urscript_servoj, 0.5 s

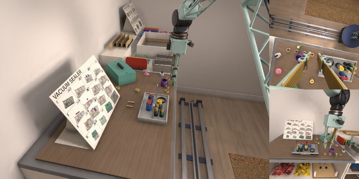R joints 67 39 86 0 56 107, 362 -783 138, 0 3 -100, -9 100 3, 30. Torso joints 69. Base. Camera 387 225 674, 17 -82 -55, -97 -22 2
servoj([1.1729, 0.6892, 1.4932, 0.0084, 0.9843, 1.8746])
rq_move(211)
set_torso([0.069])
set_base([0.000, 0.000, 0.0000])

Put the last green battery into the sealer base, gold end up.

servoj([1.2207, 0.8195, 1.2702, -0.0029, 1.0562, 1.9007])
set_base([0.000, 0.000, -0.0001])
